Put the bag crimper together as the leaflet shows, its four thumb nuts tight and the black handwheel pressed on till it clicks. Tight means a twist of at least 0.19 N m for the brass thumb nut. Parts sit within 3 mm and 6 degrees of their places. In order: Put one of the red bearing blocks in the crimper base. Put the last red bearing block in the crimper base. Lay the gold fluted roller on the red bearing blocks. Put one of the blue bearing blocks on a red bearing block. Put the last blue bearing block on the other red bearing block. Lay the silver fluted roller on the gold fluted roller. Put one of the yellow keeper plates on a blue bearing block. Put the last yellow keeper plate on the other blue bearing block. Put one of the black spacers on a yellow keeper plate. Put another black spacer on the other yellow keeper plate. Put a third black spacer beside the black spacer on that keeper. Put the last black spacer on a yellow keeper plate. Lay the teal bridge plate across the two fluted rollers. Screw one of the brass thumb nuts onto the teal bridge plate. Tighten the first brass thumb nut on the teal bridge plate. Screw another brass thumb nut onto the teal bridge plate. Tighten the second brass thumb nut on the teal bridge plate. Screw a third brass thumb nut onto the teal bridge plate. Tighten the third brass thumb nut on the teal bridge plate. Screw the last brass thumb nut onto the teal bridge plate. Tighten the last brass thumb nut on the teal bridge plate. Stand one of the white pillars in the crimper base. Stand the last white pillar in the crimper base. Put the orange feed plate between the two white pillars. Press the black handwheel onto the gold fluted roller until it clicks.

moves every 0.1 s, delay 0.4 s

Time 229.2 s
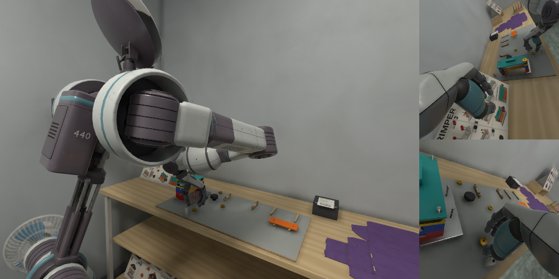C508 R486620516499600500598501519033t521531653i534584655m509585655e553529460 L414563607500600500400500505020t521462653i530421655m506422654e306504536

R499505500
R500505500
R500505500
R500506500
R500506500
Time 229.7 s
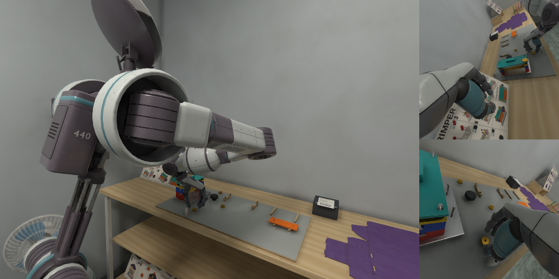C508 R486623516500600500598500519033t521531653i534584655m509585655e552530461 L414564607500600500400500505020t521462653i530421655m506422654e306504536

R500505500
R499505500
R499505500
R500506500
R501505500
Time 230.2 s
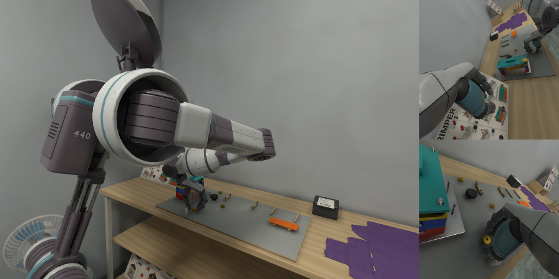C508 R486625516500600500598500519033t521531653i534584655m509585655e552532461 L414564607500600500400500505020t521462653i530421655m506422654e306504536

R500500500
hold
hold
hold
hold
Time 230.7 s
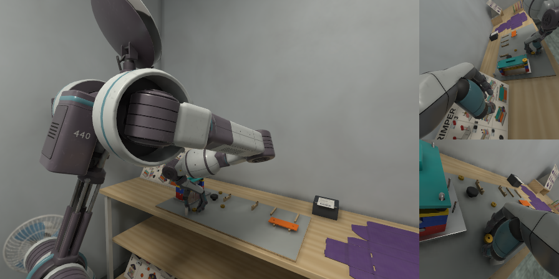C508 R486627516500600500598500519033t521531653i534584655m509584655e552532461 L414563607500600500400500505020t521462653i530421655m506422654e306504536

Ri500501500
Ri500499500m500499500
Rt500503500i500495500m500496500
Rt500505500m500494500
Ri500494500m500494500
Rt500504501i500494500m500494500
Rt500503501i500494500m500494500
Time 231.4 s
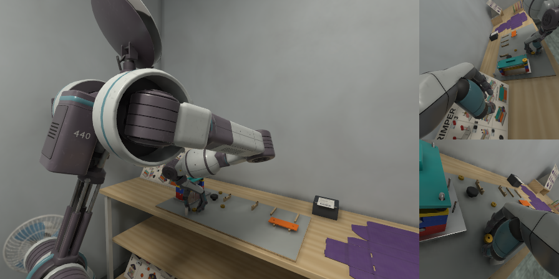C508 R486627516500600500598500519031t521531653i534583655m509583655e552532461 L414563607500600500400500505020t521462653i530421655m506422654e306504536

Rt500504500i500493499m500494499
Rm500494500
Rt500505499i500497499m500499499
Rt501509498i499496499m500498499
Rt501514496i499494498m500496497
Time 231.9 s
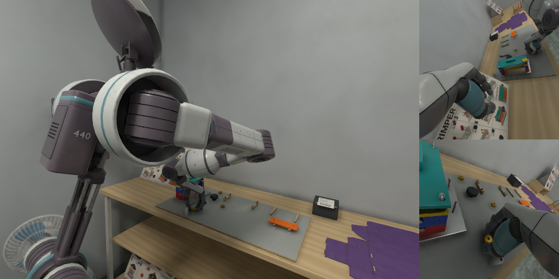C508 R486627516500600500598500519017t521537654i534575655m509574655e552532461 L414563607500600500400500505020t521462653i530421655m506422654e306504536

R499494501t501515496
R498482504500499500500i498493498m499494498
R494471512500496500500
R489465521500494500500t502513497
R484463526500493500500
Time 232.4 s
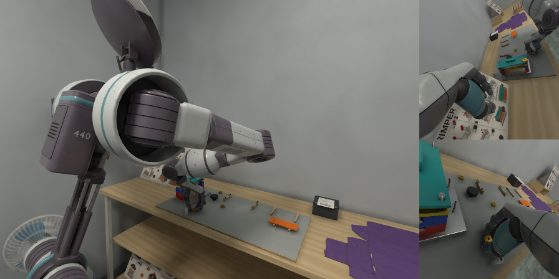C508 R485627516500600500598500519014t521539653i534574655m509574654e552532461 L414564607500600500400500505020t521462653i530421655m506422654e306504536

R483463529500492500500
R483464529500492500500
R484464529500492500500
R483465529500491500500
R484466531500491500500
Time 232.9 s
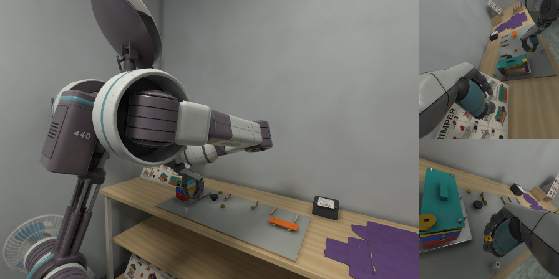C508 R478607528500600500595500531014t521539653i534574655m508573655e548520467 L414564607500600500400500505020t521462653i530421655m506422654e306504536

R486480525500493500500
R491502515
R496513506501498501500
hold
R501501500
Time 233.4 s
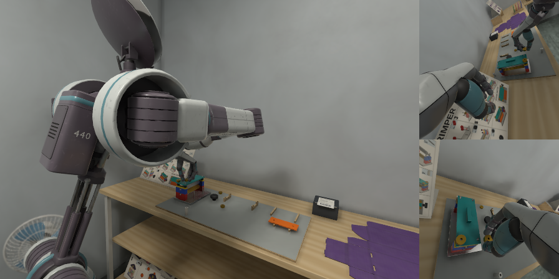C508 R471592541500600499590500543014t521539653i534574655m508573655e541509474 L414563607500600500400500505020t521462653i530421655m506422654e306504536

hold
hold
hold
hold
R501502501500500499500
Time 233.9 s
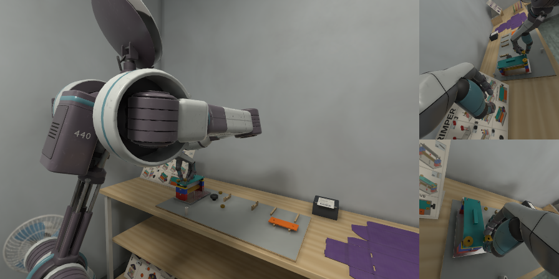C508 R470596543500600500590500545014t521539653i534574655m508573655e540511475 L414563607500600500400500505020t521462653i530421655m506422654e306504536

R501503502
R500504501
R500505500
R500505500
R500505500
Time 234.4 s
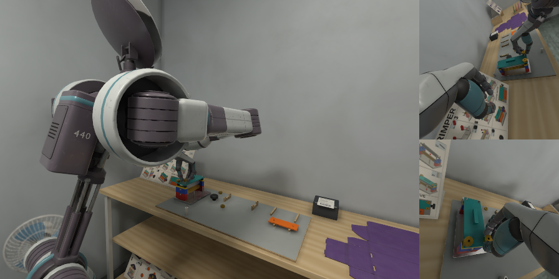C508 R470596544500600500590500545014t521539653i534574655m508573655e540511475 L414563607500600500400500505020t521462653i530421655m506422654e306504536

R500505500
R500505500
R500500500
hold
Rt500512496i499492497m500494497
